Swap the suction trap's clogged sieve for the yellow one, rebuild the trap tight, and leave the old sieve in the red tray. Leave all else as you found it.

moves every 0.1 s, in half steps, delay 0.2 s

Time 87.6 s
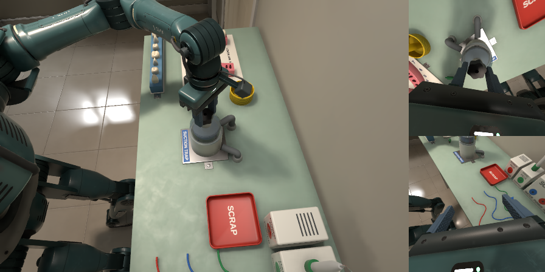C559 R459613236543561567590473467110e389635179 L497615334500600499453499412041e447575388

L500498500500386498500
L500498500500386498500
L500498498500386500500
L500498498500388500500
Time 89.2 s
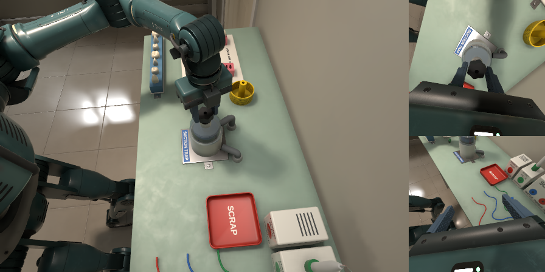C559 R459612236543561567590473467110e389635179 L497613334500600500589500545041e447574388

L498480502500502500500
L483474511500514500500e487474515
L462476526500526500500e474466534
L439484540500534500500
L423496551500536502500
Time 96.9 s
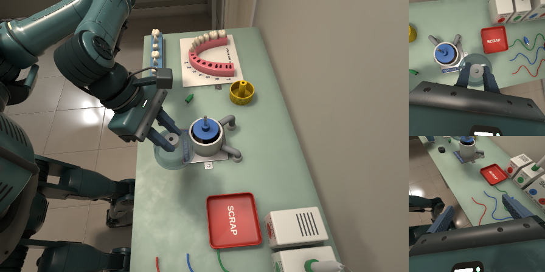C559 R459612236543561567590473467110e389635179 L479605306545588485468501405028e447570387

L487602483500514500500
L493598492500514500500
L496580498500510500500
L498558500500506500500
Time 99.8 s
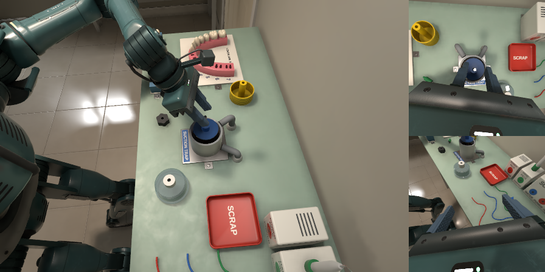C559 R459612236543561567590473467110e389635179 L499619335548587493487500401037e436579403

L500526498
hold
L498502500
hold
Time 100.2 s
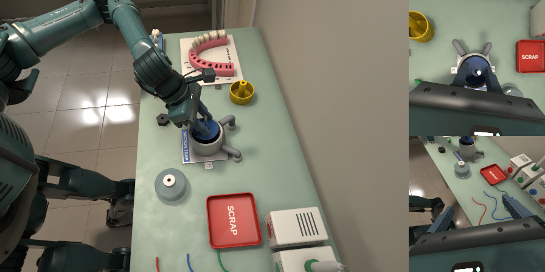C559 R459612236543561567590473467110e389635179 L499625334548587493487500401037e436581403

L500500500500498500463
hold
hold
hold
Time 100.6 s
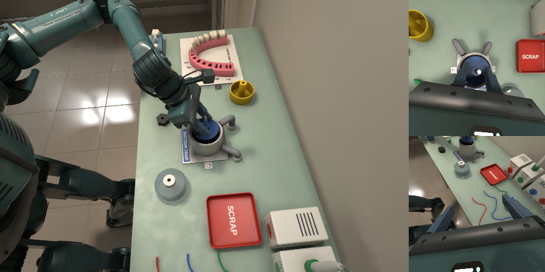C559 R459613236543561567590473467110e389635179 L499625334549587494488500401022e436581403

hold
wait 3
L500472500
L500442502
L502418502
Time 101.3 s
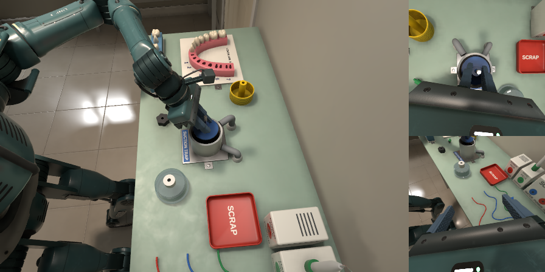C559 R459613236543561567590473467110e389635179 L499625334548587494488500401020e436580403

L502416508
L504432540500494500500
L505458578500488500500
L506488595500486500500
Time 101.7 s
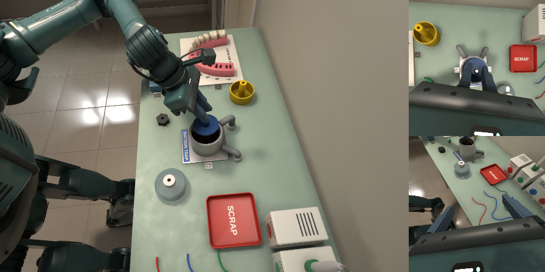C559 R459613236543561567590473467110e389635179 L499607337549587494489500401010e435574404

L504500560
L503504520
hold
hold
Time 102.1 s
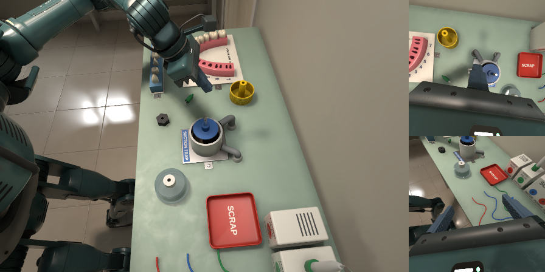C559 R459612236543561567590473467110e389635179 L500606350549587497495500400000e429574410

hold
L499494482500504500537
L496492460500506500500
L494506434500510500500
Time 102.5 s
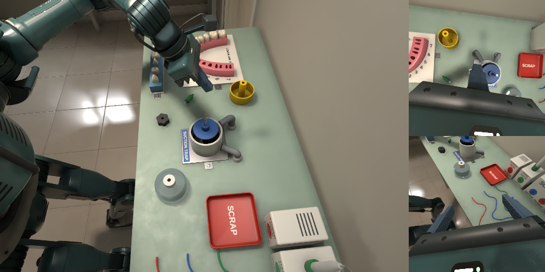C559 R459612236543561567590473467110e389635179 L500606350549587497495500400000e429574409

L495530424500510500500
L496556442500508500500
L496572470
L497570490
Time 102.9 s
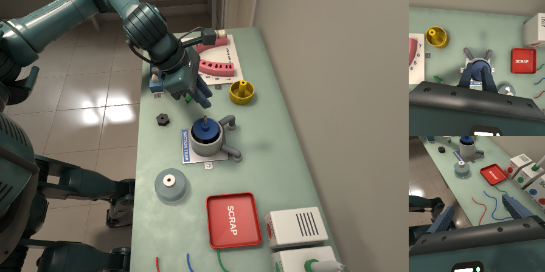C559 R459613236543561567590473467110e389635179 L499609337549587494488500401031e436576403

L498558496
L500542500
L500528500
L500516502
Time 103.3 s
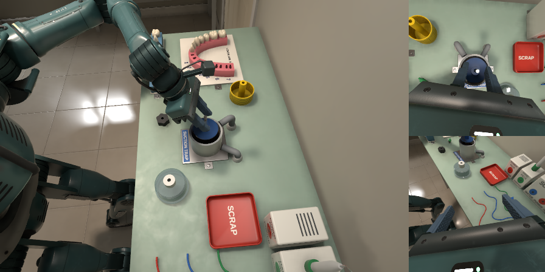C559 R459612236543561567590473467110e389635179 L499622334549587494487500401037e436582403

hold
hold
L500498500500500500463
hold
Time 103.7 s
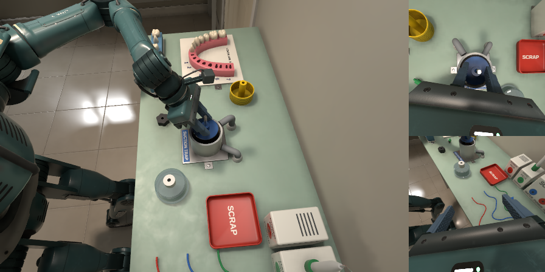C559 R459612236543561567590473467110e389635179 L499625334549587494487500401037e436583403

hold
hold
hold
hold
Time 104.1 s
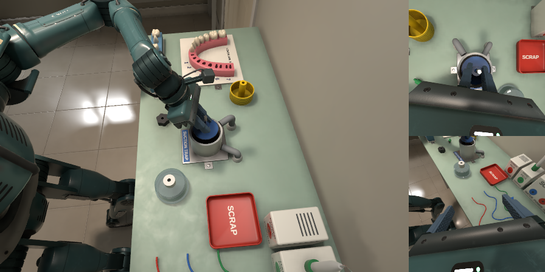C559 R459612236543561567590473467110e389635179 L499625334549587494487500401020e436583403

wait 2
L500472500e502482500
L500442500e500468500
L500418500e502460496
L502416506e498462500
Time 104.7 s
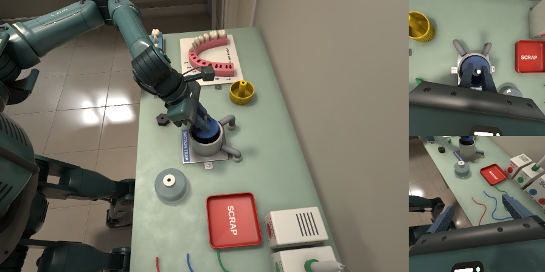C559 R459612236543561567590473467110e388635180 L499619334549587494487500401020e436579403

L504432540500494500500
L507458581500488500500
L508488607500484500500
L507512611502484500500
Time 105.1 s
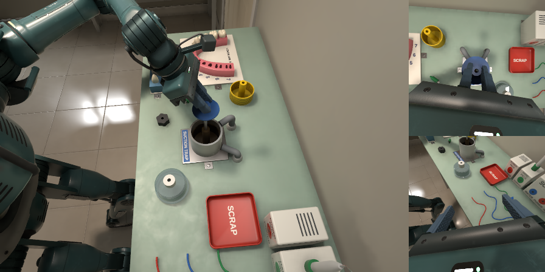C559 R459612236543561567590473467110e389635179 L499606342549587495491500400020e433574406

L506544601502482500500
L507568587500482500500
L504590566500484500500
L501604546500486500500e475534515
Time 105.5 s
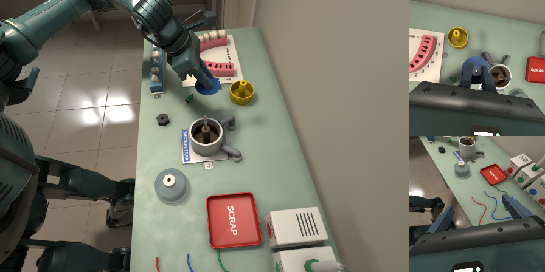C559 R459612236543561567590473467110e389635179 L501615365549587502505500400020e422579415

L501612524500486500500e488532507
L499610512500488498500
L500592504500490498500
L500568502500494500500
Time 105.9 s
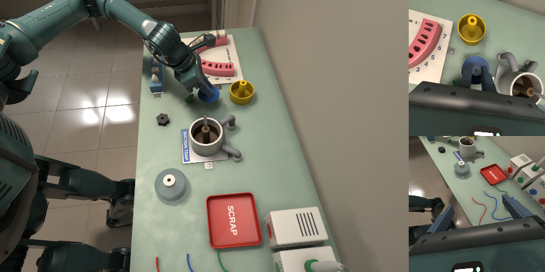C559 R459613236543561567590473467110e389635179 L501636370549587506513500401020e419586417

L500546500
L500530500
L498514498
L500504500
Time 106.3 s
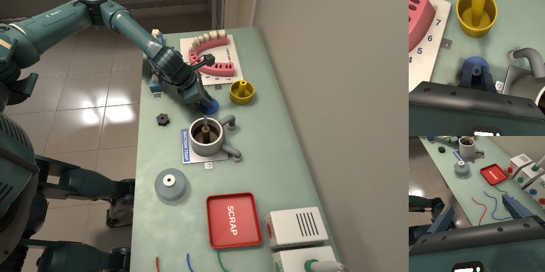C559 R459612236543561567590473467110e389635179 L501647370548587508516500401020e420590416

hold
hold
L500504500500500500514
hold
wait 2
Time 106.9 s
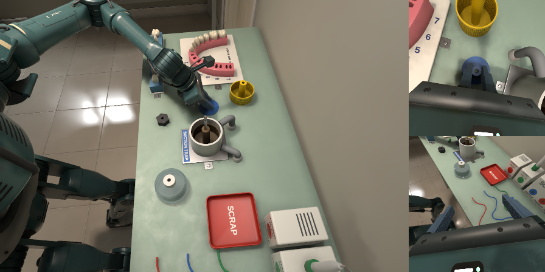C559 R459613236543561567590473467110e389635179 L501647370549587508516500401026e420591416

L500482500
L500454500
L500420498500504500503
L500398492500510500500e500458504
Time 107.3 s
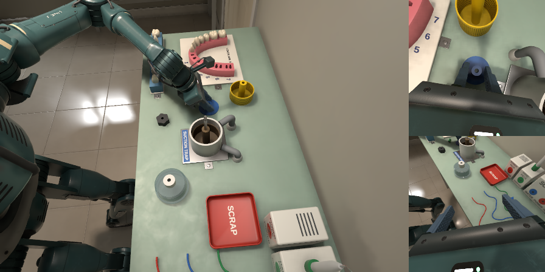C559 R459612236543561567590473467110e389635179 L501643370549587508516500401034e419589416

L501388482500514498500
L500390468500516498500
L497398450500516498500
L496410430500518498500
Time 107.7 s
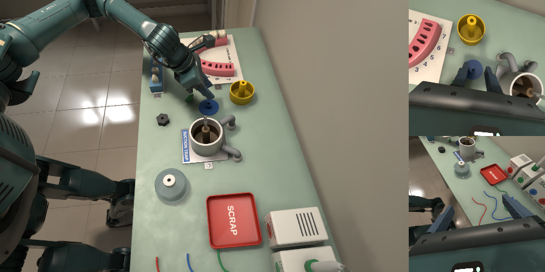C559 R459612236543561567590473467110e389635179 L501624367550586504509500400037e420581416

L495432410500518498500
L494458393500518498500
L494494393500516500500
L494526405500514500500e547500459
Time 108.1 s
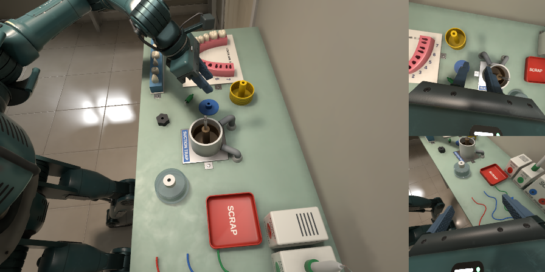C559 R459612236543561567590473467110e389635179 L500607352551586498496500400037e429576410

L496558434500510500500e530514474
L496580466
L499588490
L500580500
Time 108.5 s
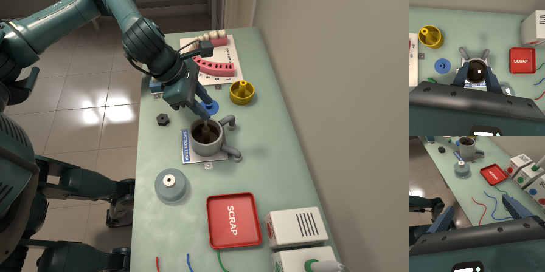C559 R459613236543561567590473467110e389635179 L499614335551586494487500401037e436578403

L500566502
L498546502
L500526500
L500510500
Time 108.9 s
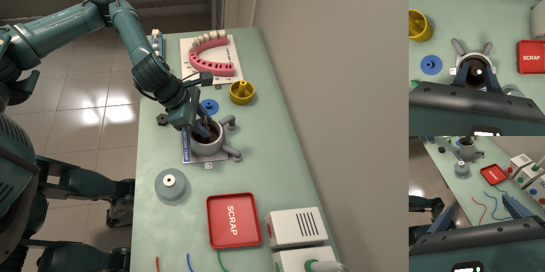C559 R459612236543561567590473467110e389635179 L499631334551586494487500401037e436585404

hold
hold
L500500500500500500463
hold
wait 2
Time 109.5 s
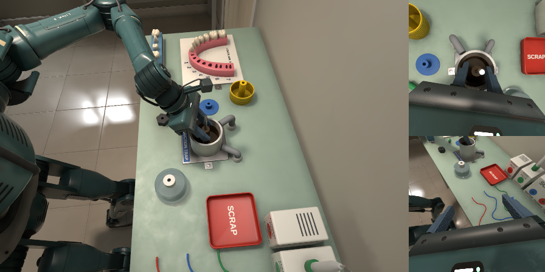C559 R459612236543561567590473467110e389635179 L499632334551586494487500401037e436586404

hold
hold
hold
hold
hold
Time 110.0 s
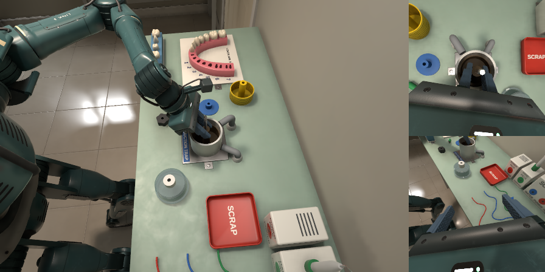C559 R459612236543561567590473467110e389635179 L499632334551586494487500401021e436586404

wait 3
L500474500
L500446500
L500418500500500498500
L498402500e502450496
L498398500
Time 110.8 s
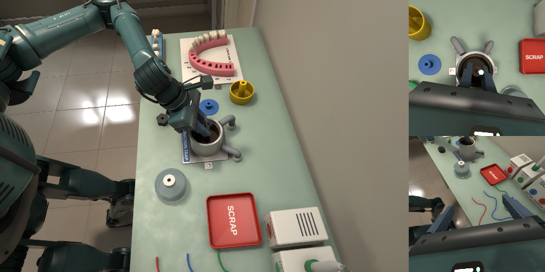C559 R459613236543561567590473467110e389635179 L499626334551586494487500401020e436582404

L500400500
L500404500
L500408494
L510428463500504498500
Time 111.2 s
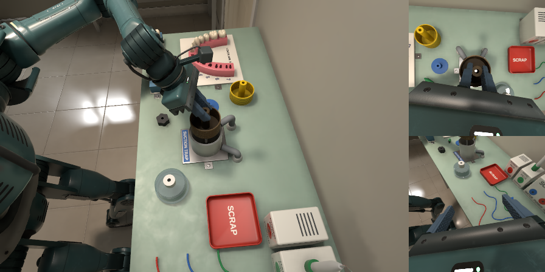C559 R459613236543561567590473467110e389635179 L499604334551586493487500401020e436573402

L521452423500510498500
L528484398500514500500
L535504390500514500500
L535516390500512500500e547496413
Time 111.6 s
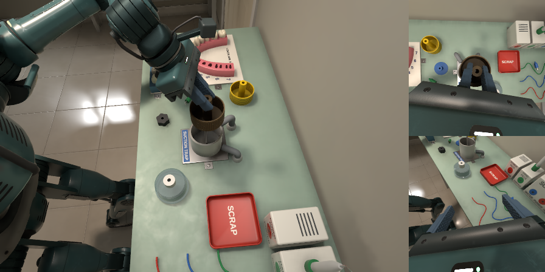C559 R459613236543561567590473467110e389635179 L503593321551585490481500402020e444567391

L533520390500512500500e542496408
L531528392500514500500e533502414
L531540394500516500500e529516414
L528556404500518500500
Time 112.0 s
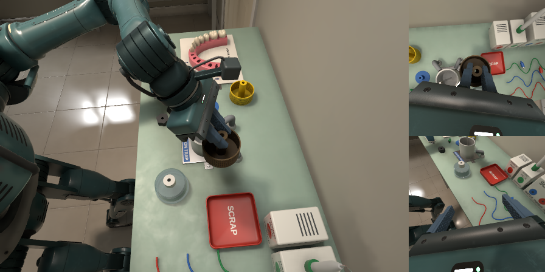C559 R459613236543561567590473467110e389635179 L509596301550586487474500404020e453567373

L525574415498518500500
L518592435498518498500
L513602455500518498500
L506592474500516500500
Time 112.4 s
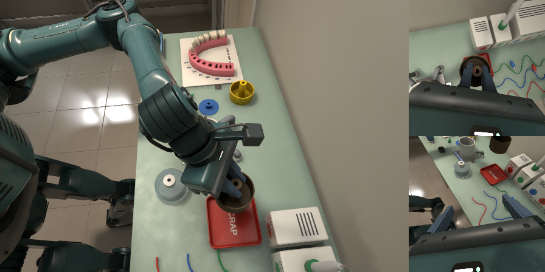C559 R459613236543561567590473467110e389635179 L515611280547586480461500408020e457574359

L501572490500512500500
L498540498
L500516502
hold
